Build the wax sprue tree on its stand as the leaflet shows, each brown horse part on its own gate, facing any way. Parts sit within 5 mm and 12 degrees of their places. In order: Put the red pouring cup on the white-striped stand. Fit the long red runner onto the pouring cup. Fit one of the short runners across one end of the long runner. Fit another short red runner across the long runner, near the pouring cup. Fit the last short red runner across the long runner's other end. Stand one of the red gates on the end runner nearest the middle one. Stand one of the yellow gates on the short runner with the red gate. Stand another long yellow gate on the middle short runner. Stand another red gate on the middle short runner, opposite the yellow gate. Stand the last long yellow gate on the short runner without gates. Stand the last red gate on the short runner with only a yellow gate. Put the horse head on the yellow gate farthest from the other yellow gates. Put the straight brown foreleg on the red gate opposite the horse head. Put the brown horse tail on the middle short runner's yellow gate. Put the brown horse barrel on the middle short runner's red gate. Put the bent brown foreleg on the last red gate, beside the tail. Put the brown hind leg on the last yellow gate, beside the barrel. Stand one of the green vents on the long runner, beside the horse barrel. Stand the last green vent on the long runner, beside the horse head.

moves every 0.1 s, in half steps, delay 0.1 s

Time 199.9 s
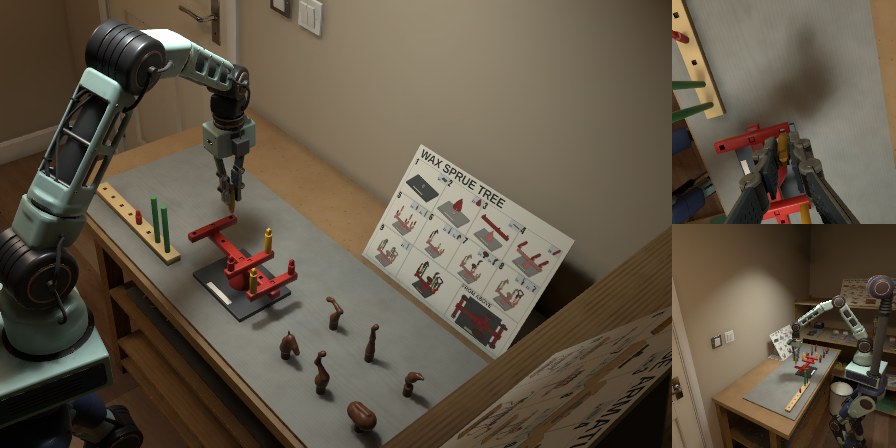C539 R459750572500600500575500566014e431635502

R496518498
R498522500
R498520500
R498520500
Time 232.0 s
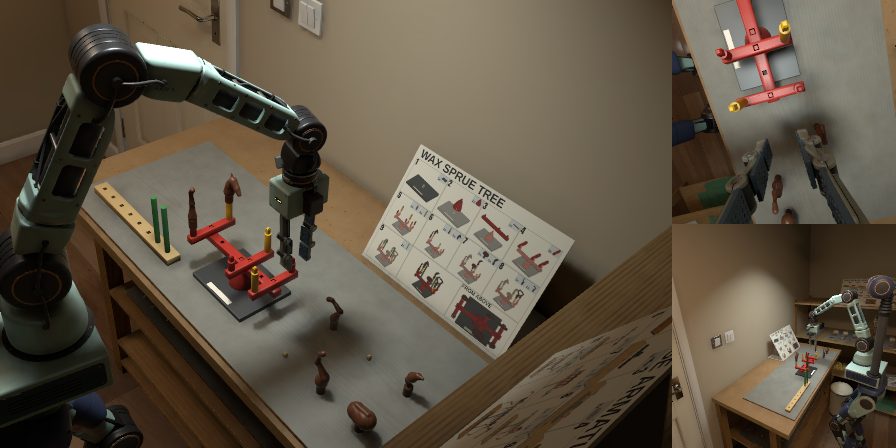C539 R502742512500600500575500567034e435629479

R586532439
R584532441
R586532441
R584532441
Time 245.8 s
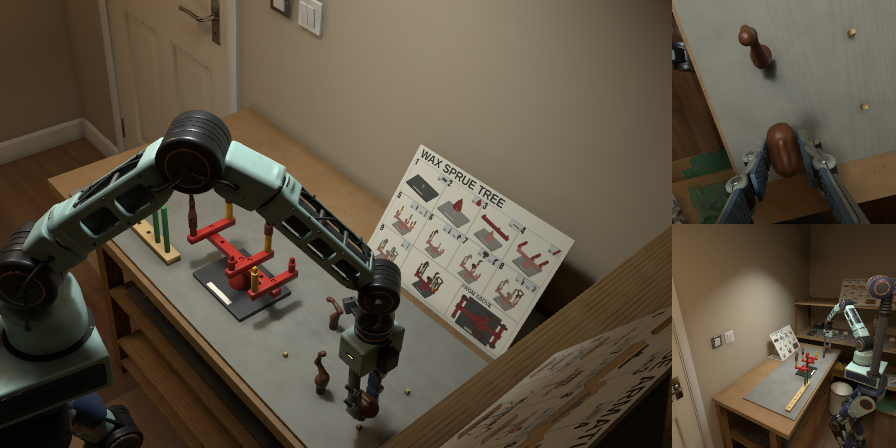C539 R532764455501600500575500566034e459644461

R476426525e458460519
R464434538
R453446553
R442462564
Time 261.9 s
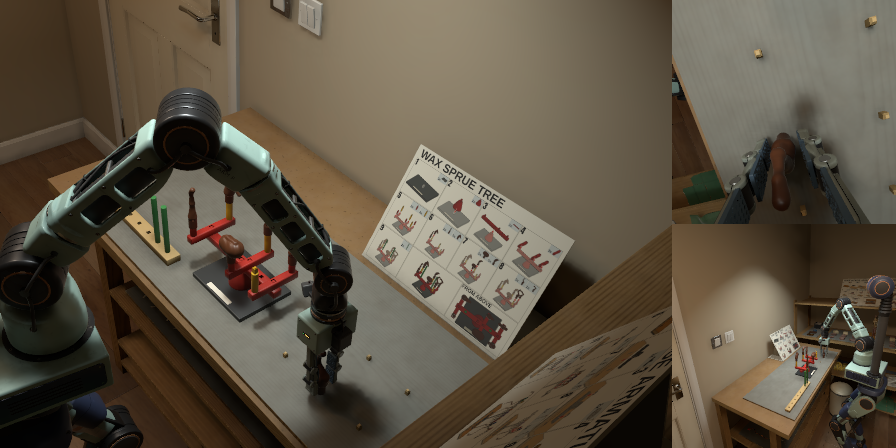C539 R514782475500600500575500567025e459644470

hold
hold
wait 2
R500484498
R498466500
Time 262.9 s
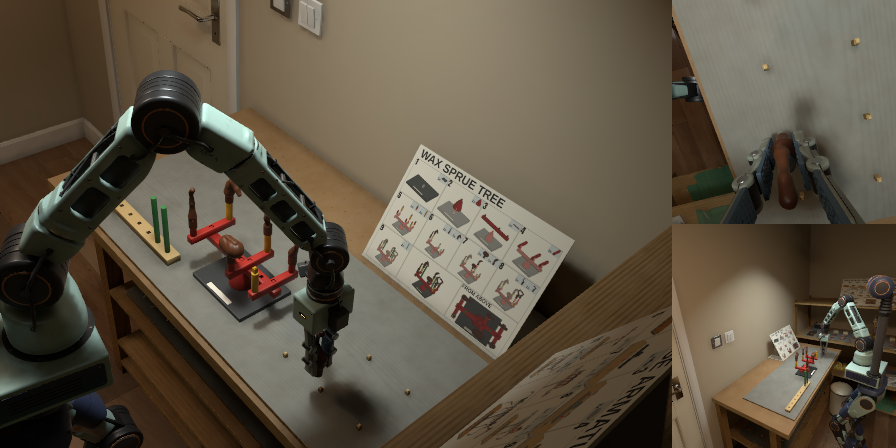C539 R509767481500600500575500567024e449636471

R448442560
R448442558
R448442558
R450444558
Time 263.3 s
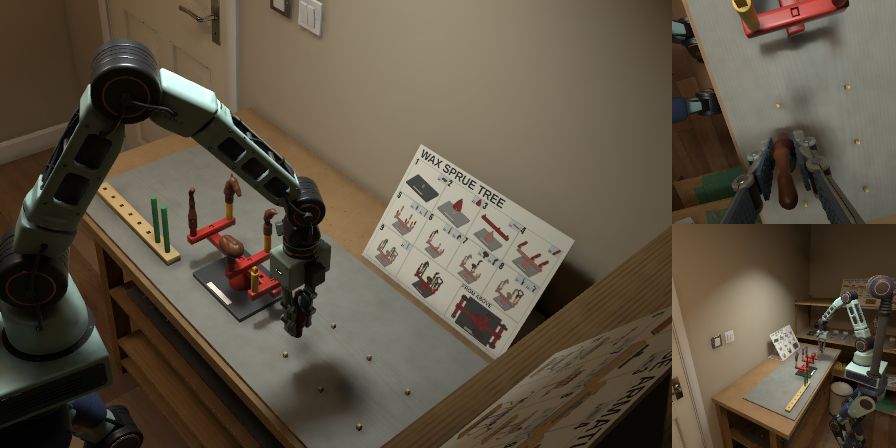C539 R497754494501600500575500567024e434627474

R450444560
R450442560
R448444558500502502500
R450446558
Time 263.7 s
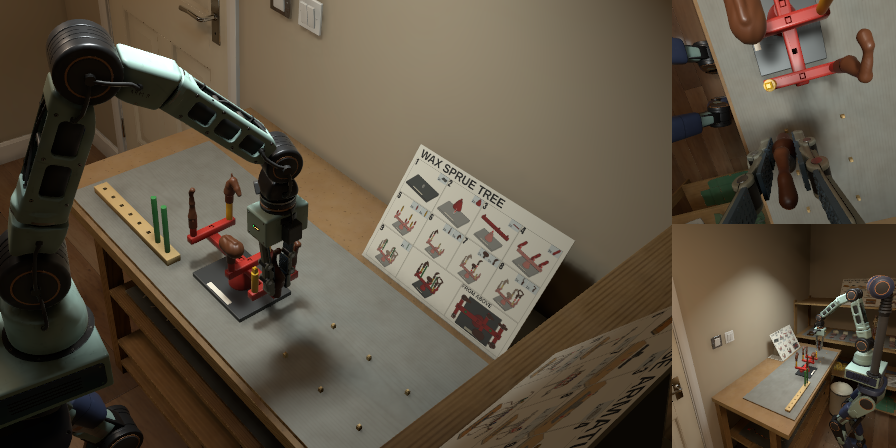C539 R485741507501600500575500566024e421622474

R454454555
R462470544
R473494531
R486514518
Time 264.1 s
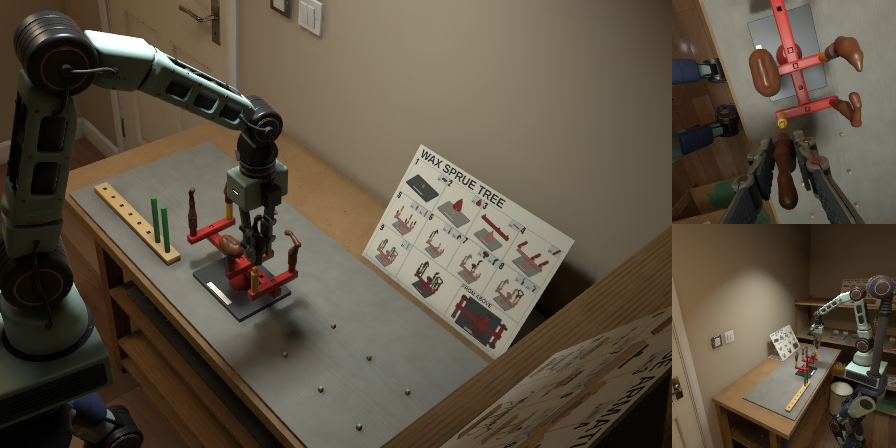C539 R478737516500600499575500566024e415621474

R495516507
R500506500502500500500
hold
hold
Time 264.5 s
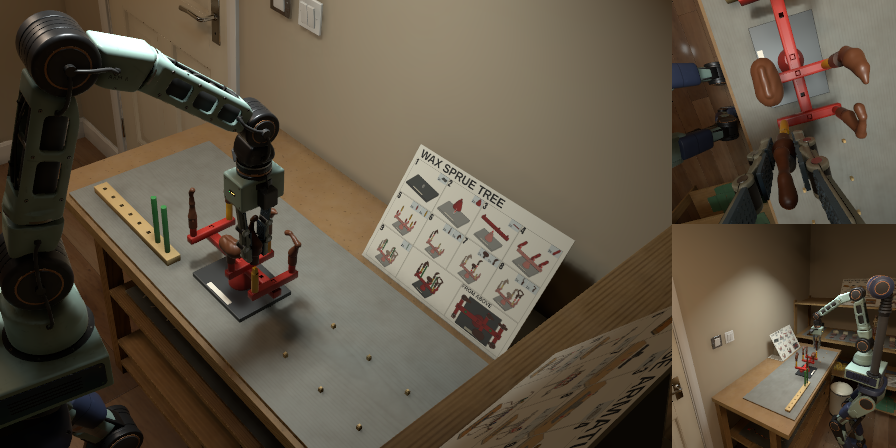C539 R478738516500600500575500566024e416621475

hold
hold
R500510500
R502520502
R502522502
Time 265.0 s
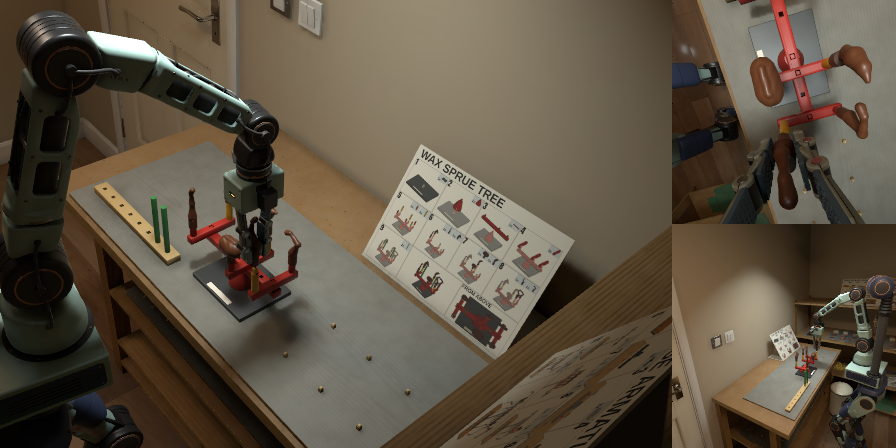C539 R478741516500600500575500566024e417621475

R500520500
R500520500
R500520500
R500514500
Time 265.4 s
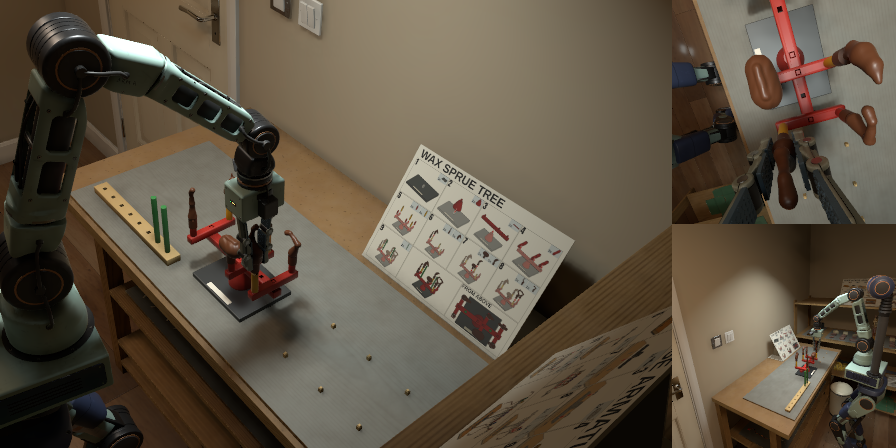C539 R478745516500600500575500566024e420622477

hold
hold
hold
R500500500500500500515
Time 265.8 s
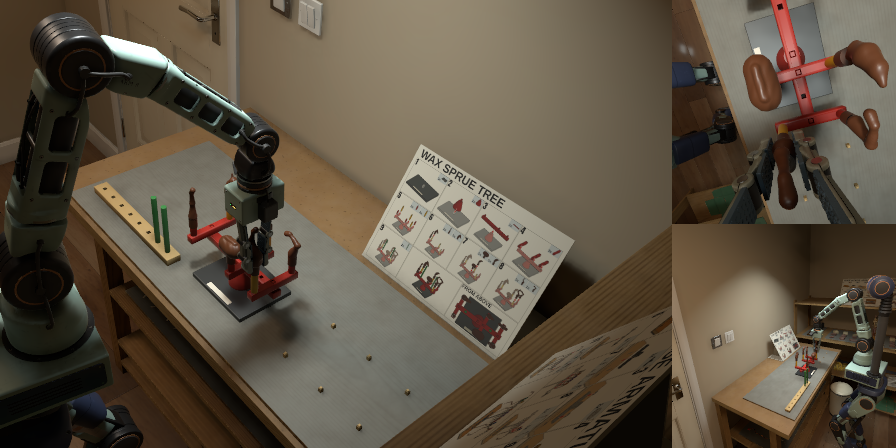C539 R478746516500600500575500566024e420622477

hold
hold
hold
hold
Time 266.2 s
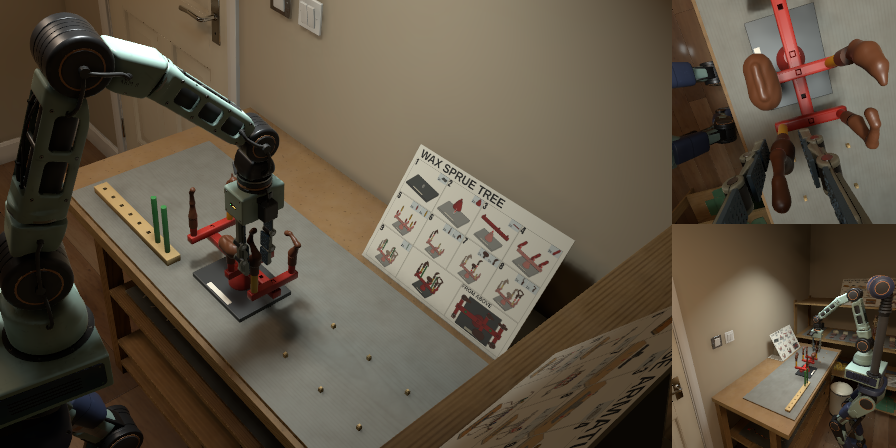C539 R478746516500600500575500566039e420622477

hold
R500478500
R500456500
R500436500
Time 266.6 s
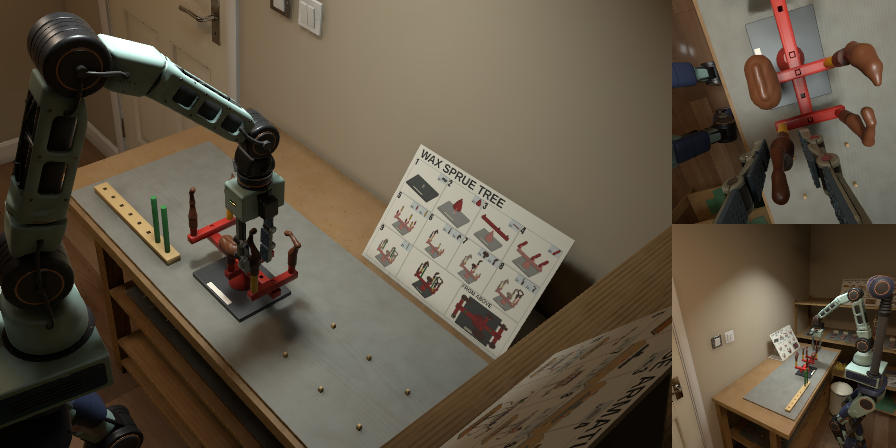C539 R478741516500600500575500566039e417621475

R498428498
R500420500
R498420500
R496420502
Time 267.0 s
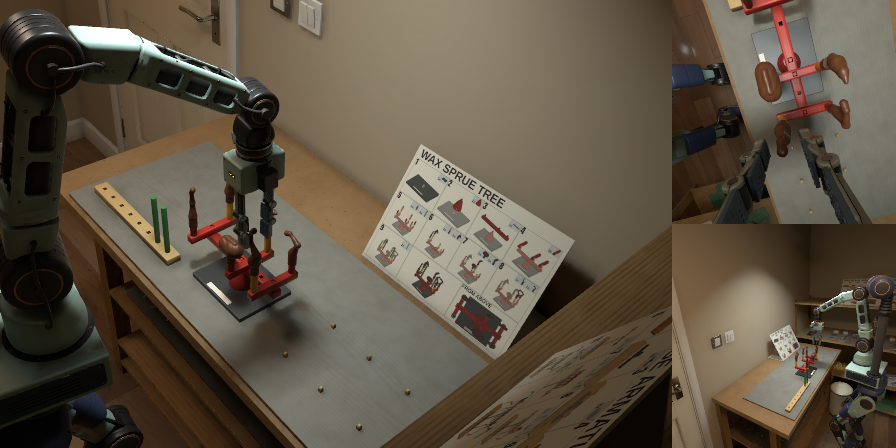C539 R478721516500600501575499566039e410619471

R489426509
R463458534
R438490557498500500497
R423512569
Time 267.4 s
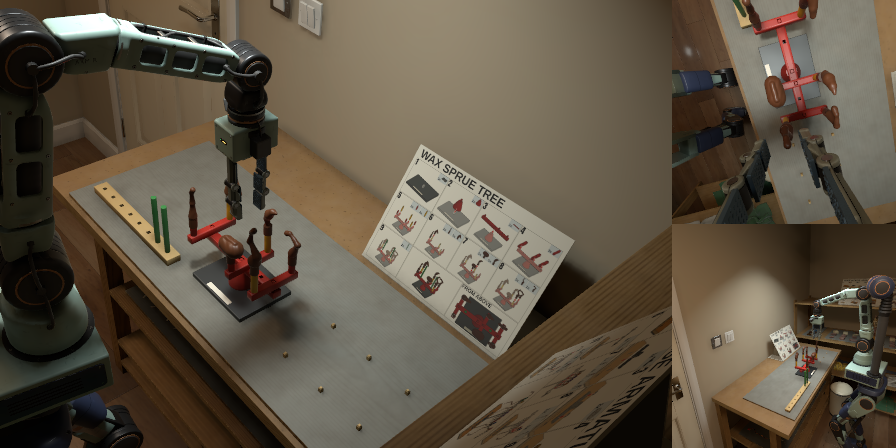C539 R470714523500600500575500566039e404618470

R421520571500500500495
R421522571
R421522569
R419522571
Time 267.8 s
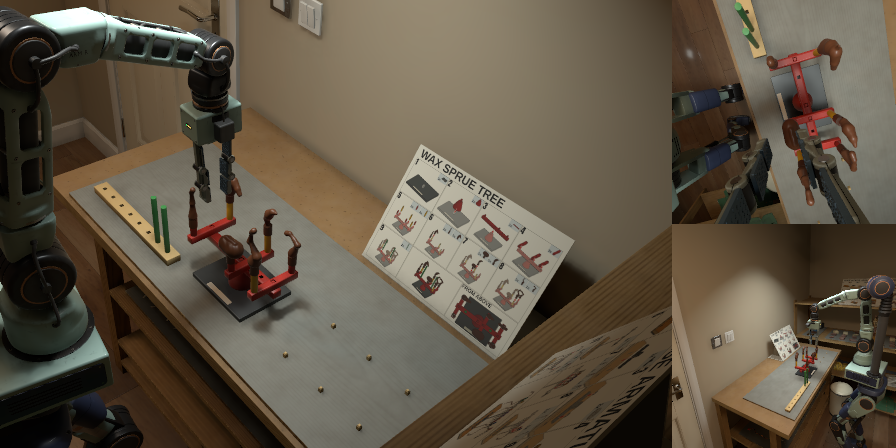C539 R450719540501600499575500566034e403619472

R419522573502500502496
R421522571
R421522571
R423522569
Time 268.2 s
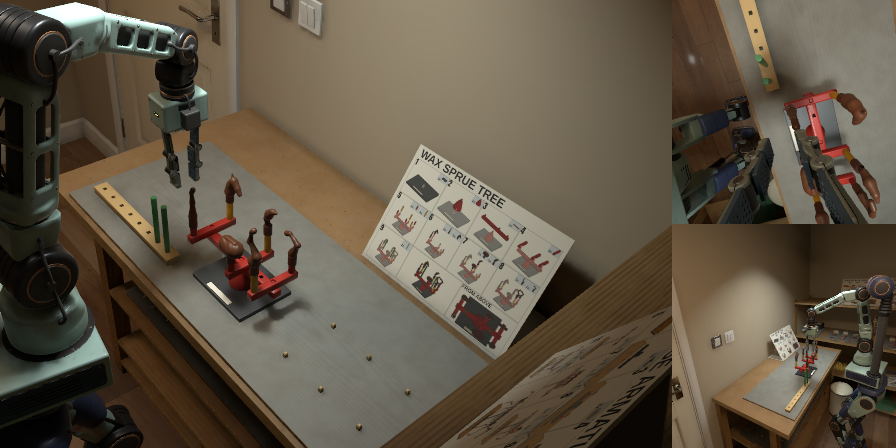C539 R433724556501600499575500566030e406620478

R425526566
R432540561
R443554550502498502500
R461564534
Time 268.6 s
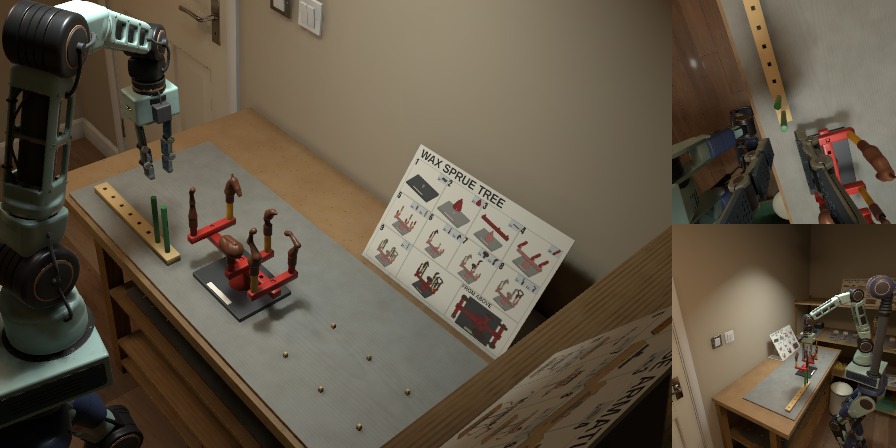C539 R420732567500600499575500566030e410623490

R478568520
R491558509
R498542502
R500522498
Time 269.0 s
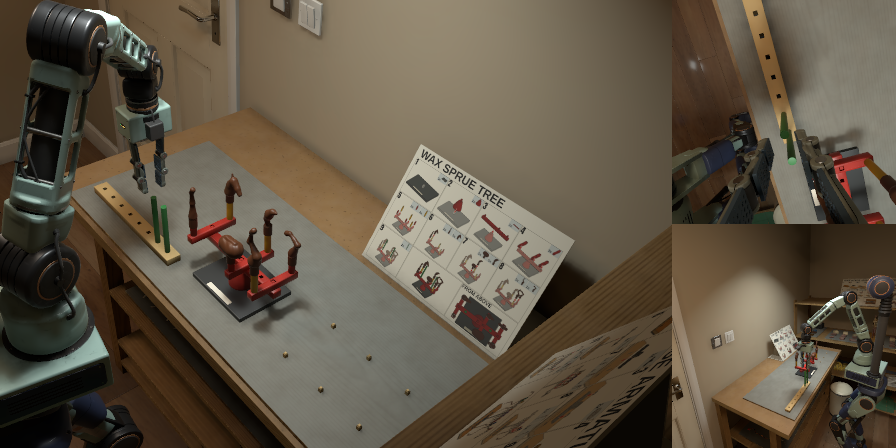C539 R417745570500600499575501566030e413626497

hold
hold
R500500500
R500504500
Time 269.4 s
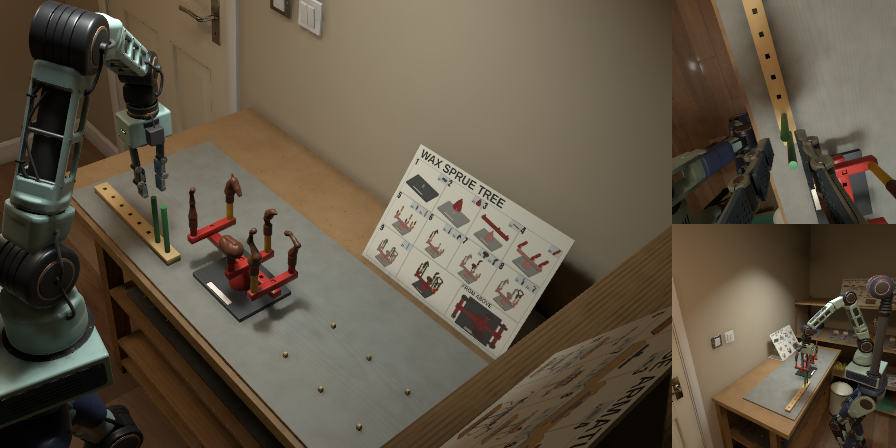C539 R417745570500600500575500566030e413626497

R500520502
R498538502
R498558502
R498568502
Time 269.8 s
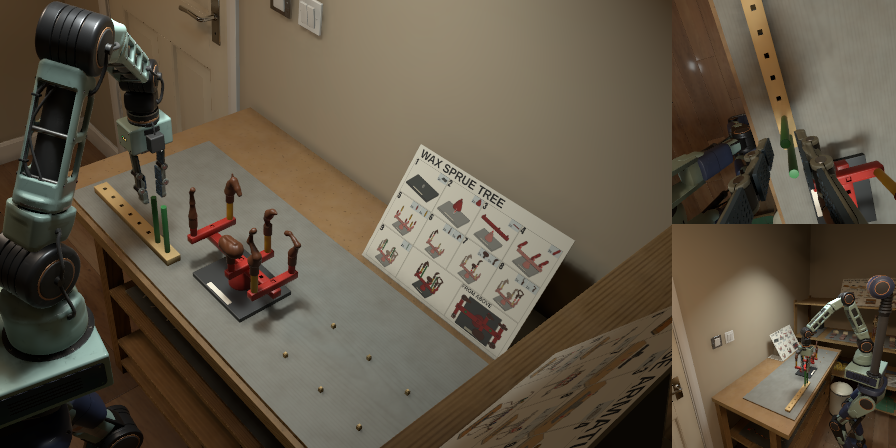C539 R416755570500600499575500566030e415629501

R500562500
R500548500
R500536498
R500524500
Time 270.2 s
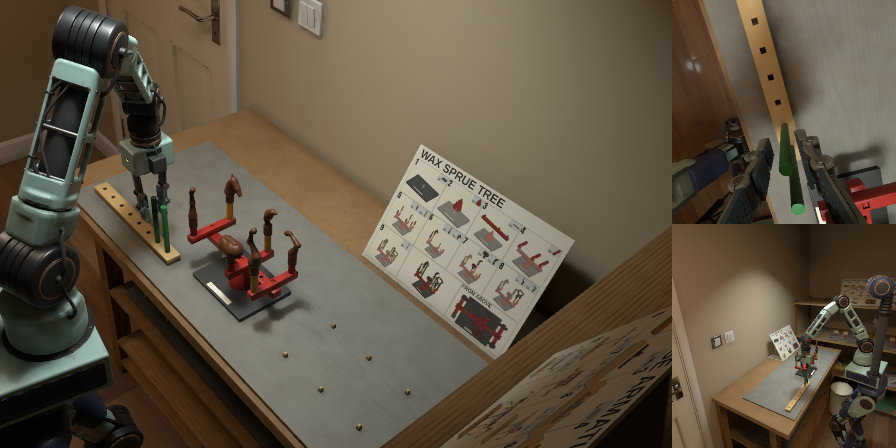C539 R416765570500600499575500566030e417633508

R500512500
hold
hold
R500498500500500500470
hold
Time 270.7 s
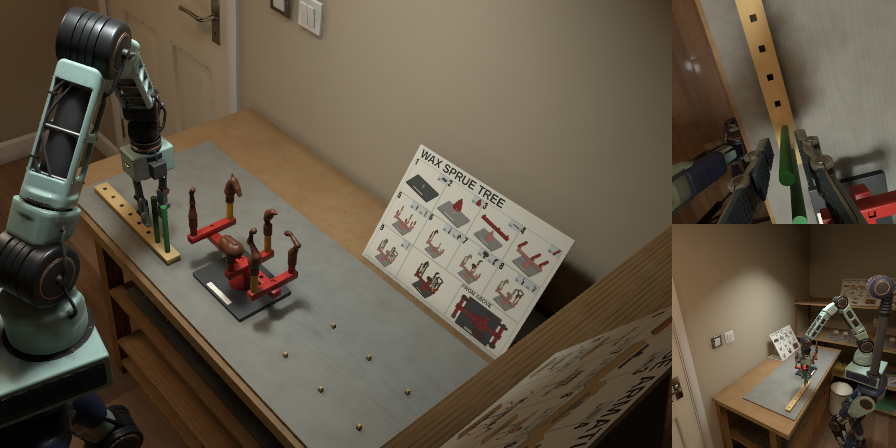C539 R416766570500600500575500566028e418633509

hold
hold
hold
hold
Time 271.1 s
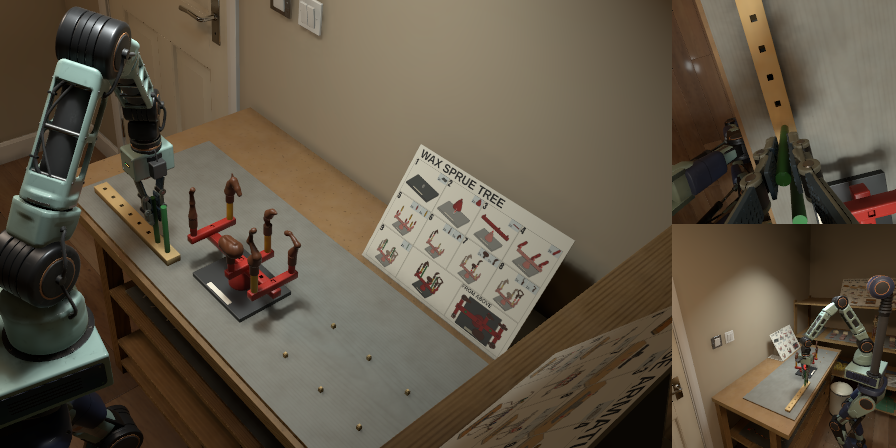C539 R416766570500600500575500566012e418633509

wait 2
R500482500
R500462500
R500444500
R500432500500500500500
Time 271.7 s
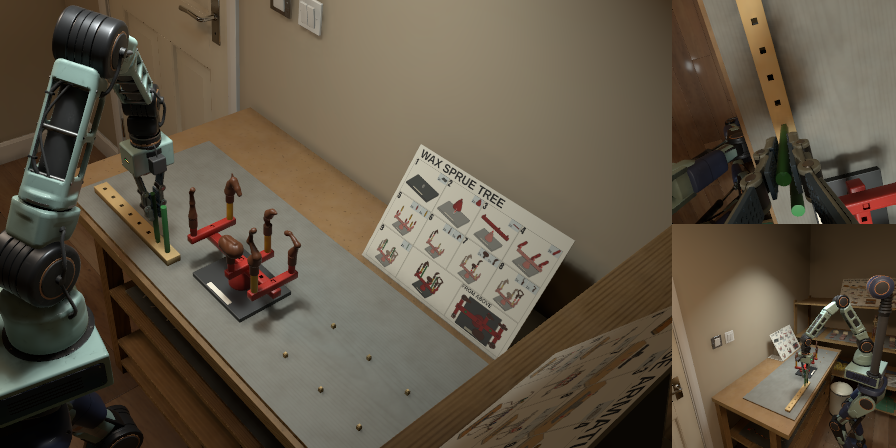C539 R416759570500600500575500566012e416630504

R500424500
R500424498
R502422500
R500422500
